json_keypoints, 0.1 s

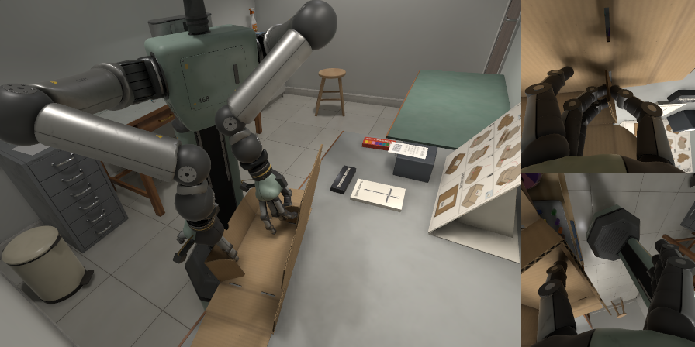R 424 -214 824, -35 8 -93, -80 -55 25, 126, tips 0 -74 146, 23 74 146, 0 74 147, -23 74 147. L 449 15 825, 28 29 -92, -52 85 11, 0, tips 0 11 142, 23 -58 149, 0 -5 145, -23 1 145. Base. Camera 938 -311 1388, -72 38 -58, 51 85 -9
{"right": {"points": [465.7, -223.4, 936.5, 482.3, -173.6, 806.1, 365.6, -253.6, 842.6], "thumb": [0.0, -74.0, 145.6], "index": [23.0, 74.0, 146.2], "middle": [0.0, 74.1, 146.7], "ring": [-23.0, 74.2, 146.9]}, "left": {"points": [416.0, -19.9, 935.4, 443.9, 23.4, 826.5, 454.3, 6.5, 824.3], "thumb": [0.0, 10.6, 142.1], "index": [23.0, -57.9, 148.9], "middle": [0.0, -4.8, 145.3], "ring": [-23.0, 1.2, 144.5]}, "base": [0.0, 0.0, 0.000]}

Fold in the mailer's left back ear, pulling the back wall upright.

{"right": {"points": [452.9, -234.4, 935.8, 470.3, -185.5, 805.3, 351.9, -262.6, 842.3], "thumb": [0.0, -75.6, 144.9], "index": [23.0, 73.9, 146.3], "middle": [0.0, 73.7, 147.5], "ring": [-23.0, 73.9, 147.3]}, "left": {"points": [419.1, -18.8, 935.8, 444.4, 24.4, 826.3, 454.9, 7.5, 823.9], "thumb": [0.0, -5.3, 133.8], "index": [23.0, -54.7, 148.4], "middle": [0.0, 6.9, 140.1], "ring": [-23.0, 9.3, 140.5]}, "base": [-0.1, 0.1, 0.000]}
